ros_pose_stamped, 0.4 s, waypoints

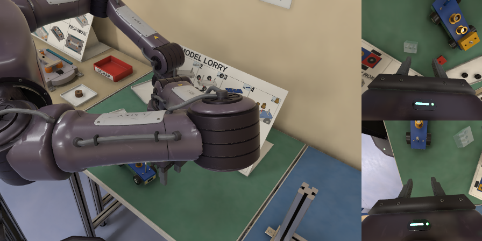R 385 -125 108, 0 1 -100, 93 38 0, 48. L 454 51 84, -1 0 -100, -83 55 1, 55. Base. Camera 124 -615 807, 37 65 -67, 88 -47 4
right_pose: {position: {x: 0.3850, y: -0.1252, z: 0.1084}, orientation: {x: -0.557, y: -0.831, z: -0.002, w: 0.002}}
right_gripper: {position: 0.0484}
left_pose: {position: {x: 0.4543, y: 0.0512, z: 0.0836}, orientation: {x: 0.474, y: -0.880, z: -0.002, w: 0.002}}
left_gripper: {position: 0.0551}
base: {forward: 0.0000, left: 0.0000, turn_left: 0.000}

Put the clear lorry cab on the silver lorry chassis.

right_pose: {position: {x: 0.3991, y: -0.1667, z: 0.1116}, orientation: {x: -0.547, y: -0.837, z: 0.001, w: 0.001}}
left_pose: {position: {x: 0.4716, y: 0.0140, z: 0.0776}, orientation: {x: 0.461, y: -0.887, z: 0.000, w: -0.002}}
base: {forward: -0.0001, left: -0.0003, turn_left: 0.000}
